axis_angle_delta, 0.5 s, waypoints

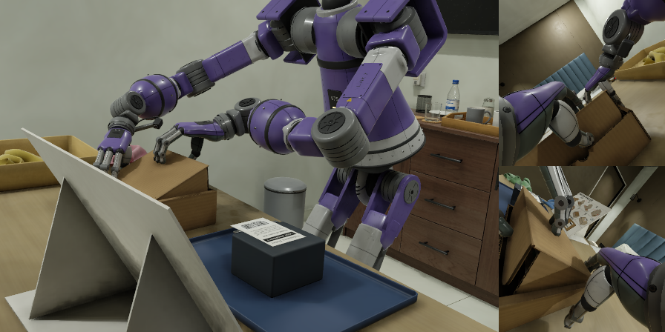R 588 -148 55, 17 21 -96, 60 75 27, 96, tips 15 -8 124, 21 106 124, 4 102 126, -12 103 121. L 481 -82 111, 52 -11 -85, -83 16 -53, 49, tips 15 -15 125, 21 -80 125, 4 -80 125, -12 -76 122. Base. Camera 1024 987 417, -57 -79 -25, -82 57 4

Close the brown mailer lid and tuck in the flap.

right position: -0.1 0.1 -0.2; rotation: -0.58 0.45 0.68 0.4; gripper: 9.6; thumb: 0.0 0.0 0.0; index: 0.2 0.3 -0.2; middle: 0.0 0.0 0.0; ring: 0.0 0.0 0.0
left position: -0.5 -0.3 -0.5; rotation: 0.14 0.85 0.50 11.6; gripper: 4.4; thumb: 0.0 -0.4 0.0; index: 0.0 0.2 0.0; middle: 0.0 -0.1 0.0; ring: 0.0 0.0 0.0
